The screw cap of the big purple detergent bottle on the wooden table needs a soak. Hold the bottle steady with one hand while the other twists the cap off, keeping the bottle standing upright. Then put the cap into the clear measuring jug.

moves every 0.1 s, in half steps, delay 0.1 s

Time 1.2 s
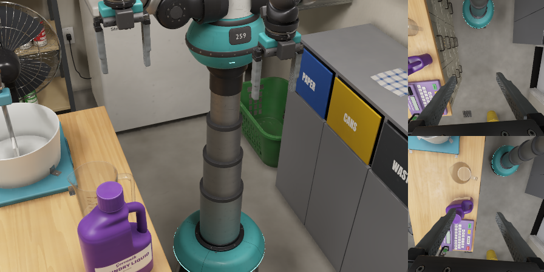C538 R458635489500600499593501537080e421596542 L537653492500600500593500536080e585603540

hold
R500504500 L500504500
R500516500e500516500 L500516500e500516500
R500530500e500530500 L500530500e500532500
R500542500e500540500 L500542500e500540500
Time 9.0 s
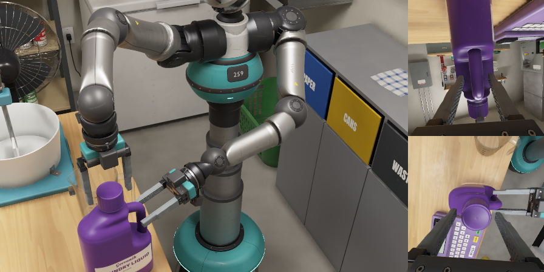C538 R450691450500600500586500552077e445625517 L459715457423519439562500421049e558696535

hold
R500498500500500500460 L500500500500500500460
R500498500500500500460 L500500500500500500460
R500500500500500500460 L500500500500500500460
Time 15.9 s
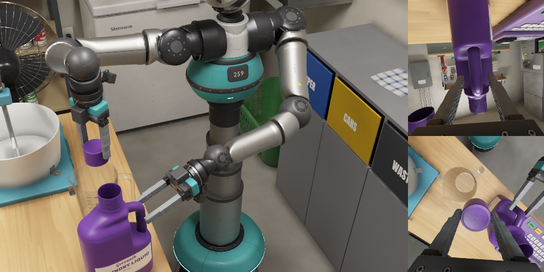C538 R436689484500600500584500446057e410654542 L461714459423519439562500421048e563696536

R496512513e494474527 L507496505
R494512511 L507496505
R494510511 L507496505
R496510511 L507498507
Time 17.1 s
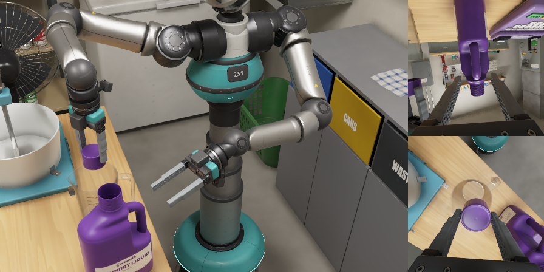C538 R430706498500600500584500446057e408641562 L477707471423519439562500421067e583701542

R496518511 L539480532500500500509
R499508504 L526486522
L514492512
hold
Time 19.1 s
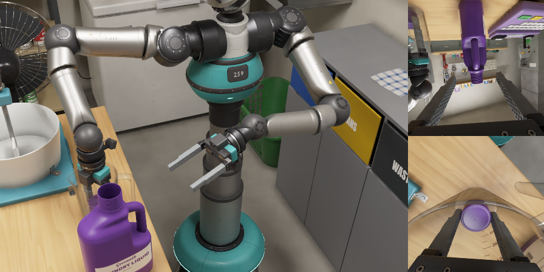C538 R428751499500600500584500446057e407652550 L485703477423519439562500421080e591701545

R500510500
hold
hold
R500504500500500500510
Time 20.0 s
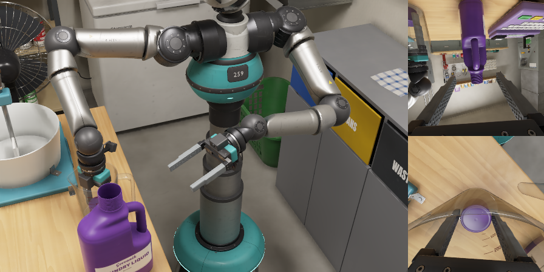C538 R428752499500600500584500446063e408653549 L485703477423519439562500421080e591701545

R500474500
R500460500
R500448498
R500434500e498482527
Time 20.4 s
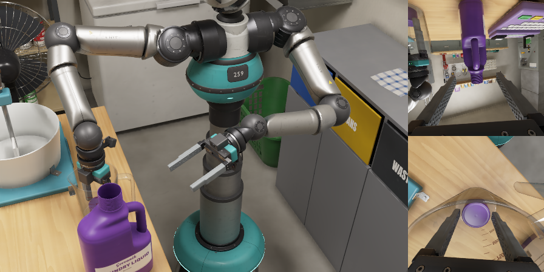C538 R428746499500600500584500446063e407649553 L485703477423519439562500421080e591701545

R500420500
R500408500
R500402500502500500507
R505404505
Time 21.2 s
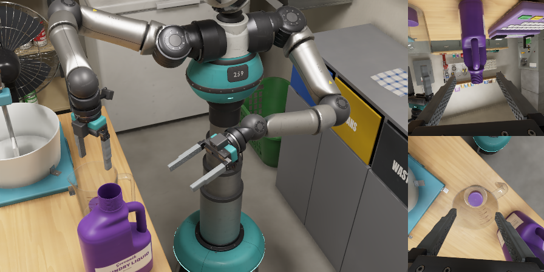C538 R430710502500600500584500446077e408639565 L485703477423519439562500421080e591701545

R505476507
R503490504
hold
hold
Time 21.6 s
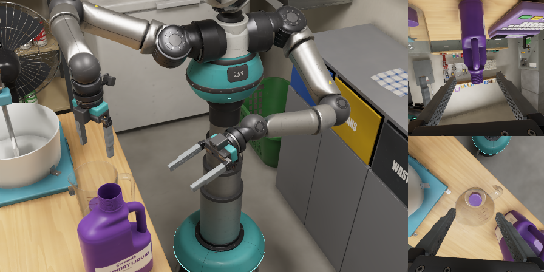C538 R432703504500600500584500446080e409638567 L485703477423519439562500421080e591701545

hold
hold
hold
hold
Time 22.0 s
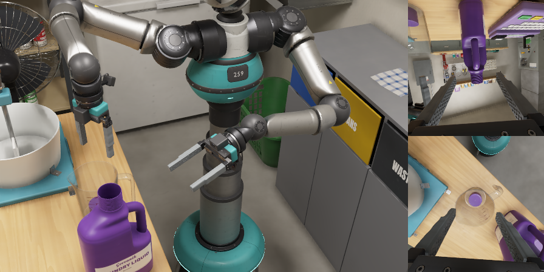C538 R431703504500600500584500446080e409638567 L485703477423519439562500421080e591701545

hold
hold
hold
hold
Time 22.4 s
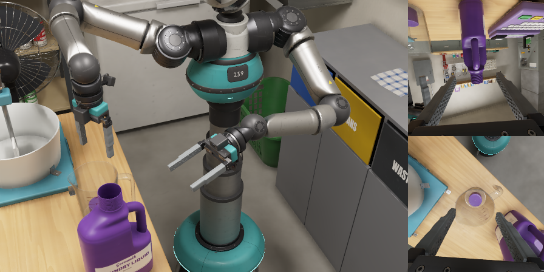C538 R431703504500600500584500446080e409638567 L485703477423519439562500421080e591701545

done
